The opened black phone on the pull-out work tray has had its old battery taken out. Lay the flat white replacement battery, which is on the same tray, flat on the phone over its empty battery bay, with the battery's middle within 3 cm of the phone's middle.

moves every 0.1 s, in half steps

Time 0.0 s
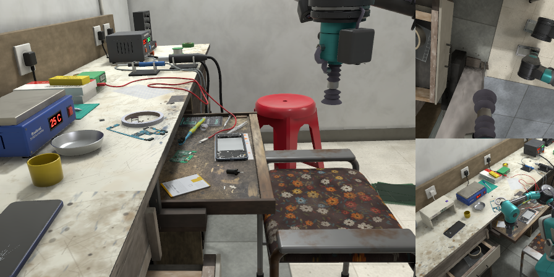C522 R536535361498600501593501538040e551499429

hold
R497502505500502506500
R488506515500502515500
R476512529498506522500
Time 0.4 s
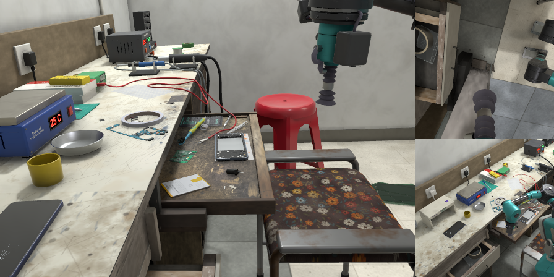C522 R534536364491600501593508537040e552499430

R464518544496508530500
R454524556497510536500
R451528560497512536500
R449530559495510536500
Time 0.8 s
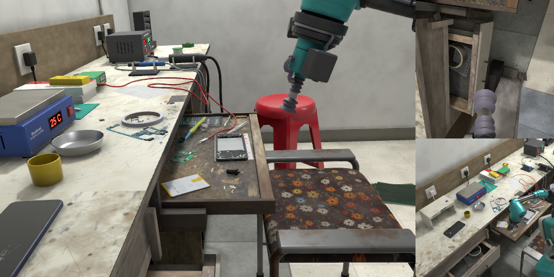C522 R524541376465594500590534528040e559502442

R450532557495510536500
R452532558495510536500
R452534558493510535500
R454536558490510537500e541526542
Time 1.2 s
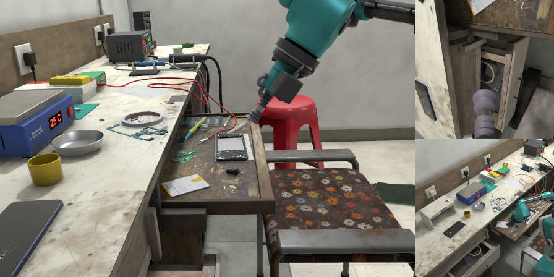C522 R513549389440580499579559519040e567509452

R454538556491508535500
R455538554492508523500
R455540552493510504500
R458538549493508488500
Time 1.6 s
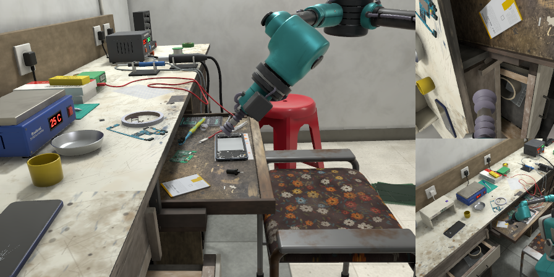C522 R503558401432573499573568510040e574515459

R463538546494508474500
R466536543494510467500
R468532535495510465500
R473532532495510465500
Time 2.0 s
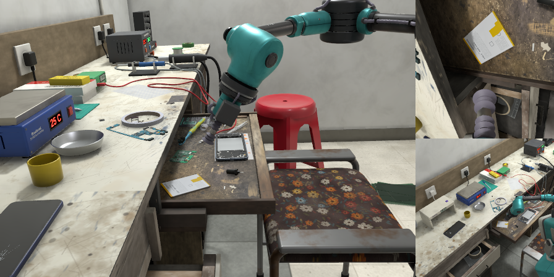C522 R495566410452588499588548502040e571518457

R476530529495510465500
R479528525497510466500
R481526524498510467500
R482526522498512467500
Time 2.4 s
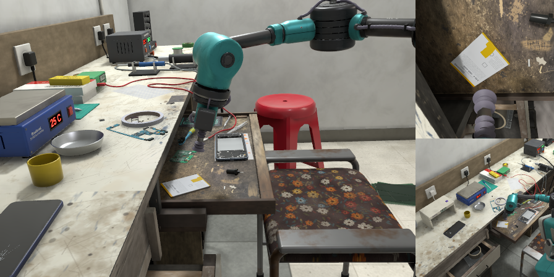C522 R490572416477597499597523493040e563521450

R482526520498512467500
R488522515500510469500
R491516510503506474500
R495508505502504484500
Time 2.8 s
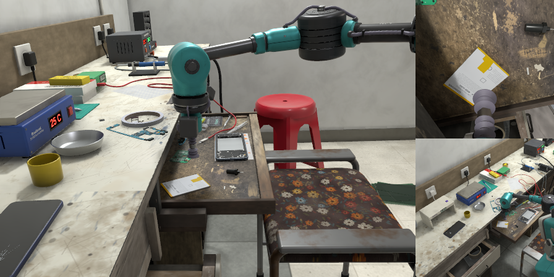C522 R488576419499600500599501487040e555523441

hold
R499500502500500500500
hold
R500500500500500500460
R501506498
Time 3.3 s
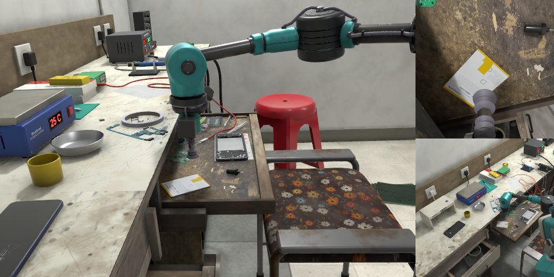C522 R488576419500600500599500487040e554523440

R502516494
R501532490
R501550488
R503554490
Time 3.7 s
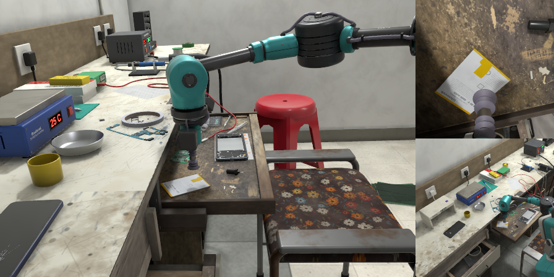C522 R488583417500600500599500487000e554527439

R501546496
R501532498
R501518498
R500510500
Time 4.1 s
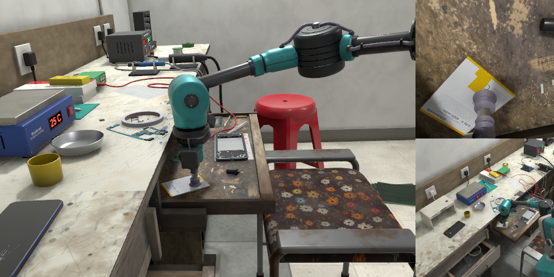C522 R488591416500600500599500487000e553530438

hold
hold
R501490502
R504474509500498500500e505478512
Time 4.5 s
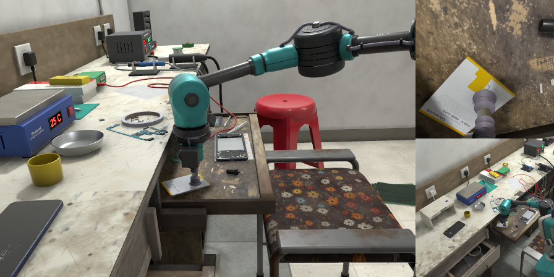C522 R488589417500600500599500487000e553530438

R511456528500490500500
R520450549500480500500
R524464558500470500500
R524480558500464500500
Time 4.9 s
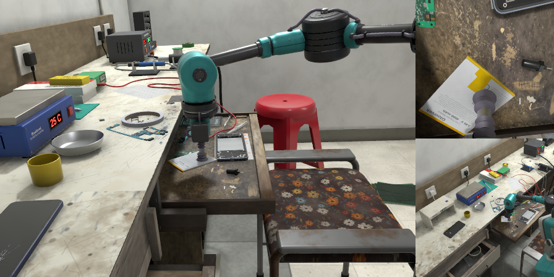C522 R493581427500600500600500505000e559525445

R522490558500462500500
R522494558501462498500
R525498556501464498500
R525500556500464500500
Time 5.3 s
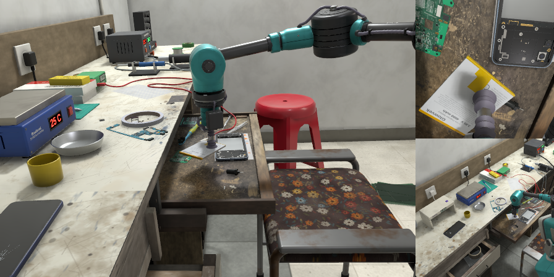C522 R498580440500600500594500533000e565524452

R523500556500462500500
R523500556500462500500
R524502558500462500500
R524504558500464500500
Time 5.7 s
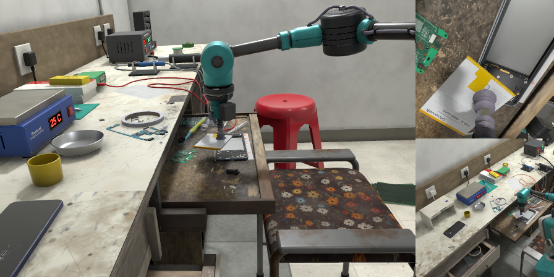C522 R504580453500600500581500559000e572524457

R523504556500464500500
R523506556500462500500
R527508563500464500500
R528510567500470500500
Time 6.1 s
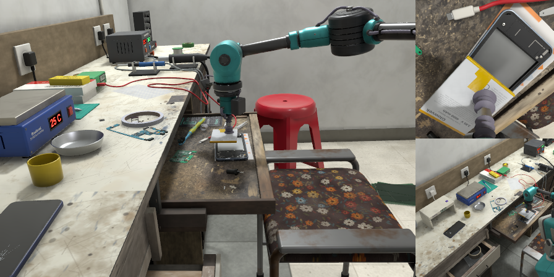C522 R509582467500600500562500579000e577525461

R521510553500482500500
R514510535500492500500
R508506517
R503502505
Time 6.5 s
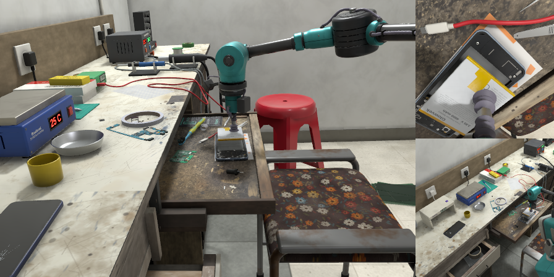C522 R512584473500600500557500582000e580526462

hold
hold
R500506500
R500514500
R500522500
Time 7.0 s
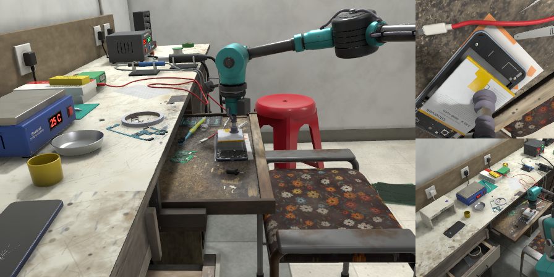C522 R512585473500600500557500582000e580527462

R500526500
R500520500
R498512499
R501508498
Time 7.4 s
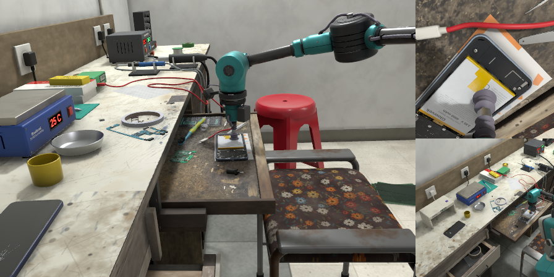C522 R512590473500600500557500582000e579529462

R500506500
hold
R500502500
hold
hold
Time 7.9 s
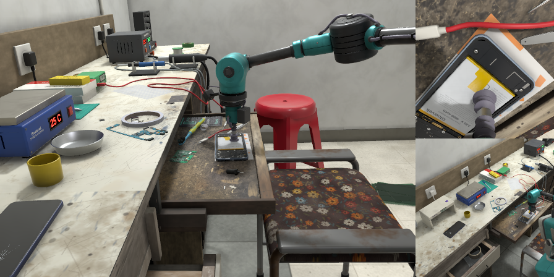C522 R512590473500600500557500582000e579529462

R500502500501500498530
hold
R500502500500500500500
hold
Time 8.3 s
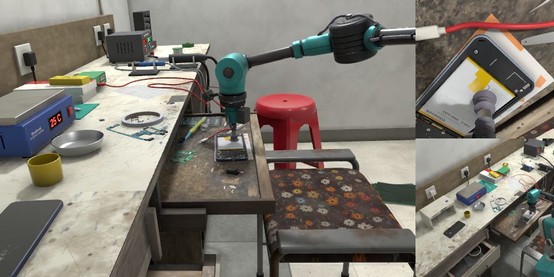C522 R512590473501600500557499582040e579529461

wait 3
R500498500
R502490501
R502478501499500502500
R502464499501500511500
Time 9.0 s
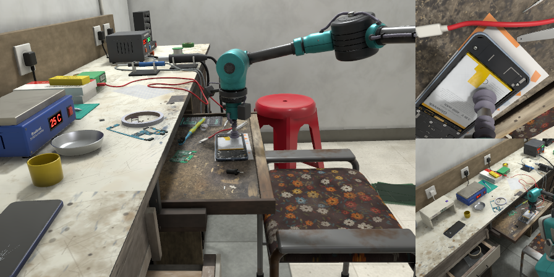C522 R512587473499600500557500582040e580528462

R505454495502500523500
R508450494500500531500
R510456492499500535500
R513462491501500537500
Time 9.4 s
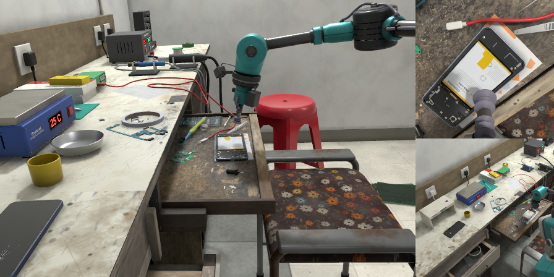C522 R514577472475597501555513582040e593524468

R515464490501500537500
R516464488501500537500
R518466486501500537500
R521468485501500537500
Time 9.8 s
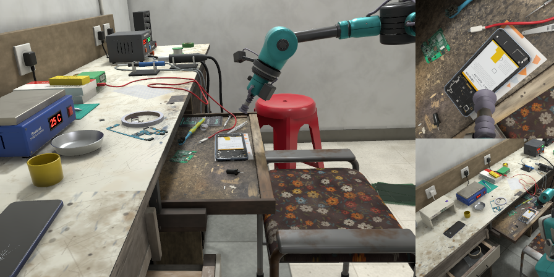C522 R518569469448585503549528582040e610522471

R521470485501500537500
R524472481501500535500
R528472479501498535500e569498497
R528476479501498529500e559502495
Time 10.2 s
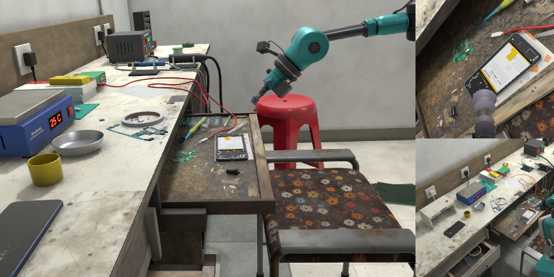C522 R524562464427568503540539583040e625521471

R527482482499500518500e547502494
R518488486500500508500
R508496494499500502500
hold
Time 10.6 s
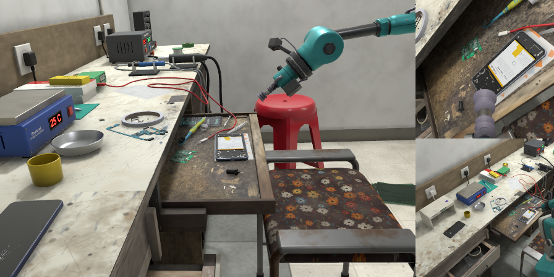C522 R527560462423563503537542583040e631521470

hold
hold
hold
hold
